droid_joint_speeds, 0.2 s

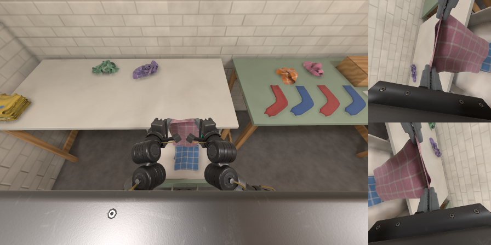R joints 7 11 -61 131 63 -56 -108, 460 -60 1006, 85 30 -43, 45 0 89, 2. L joints 2 7 -55 132 62 -55 -115, 460 70 1005, 86 -26 -44, -45 0 -89, 2. Torso joints 845. Base. Head 0 57. Camera 120 0 1527, 54 0 -84, 0 -100 0

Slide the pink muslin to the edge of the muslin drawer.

[0.14, -0.19, 0.09, -0.10, 0.03, -0.07, -0.14, 1.00, 0.09, -0.15, 0.19, 0.00, 0.13, -0.07, -0.31, 0.99, 0.000, 0.000, 0.000, 0.00, 0.00, 0.00]
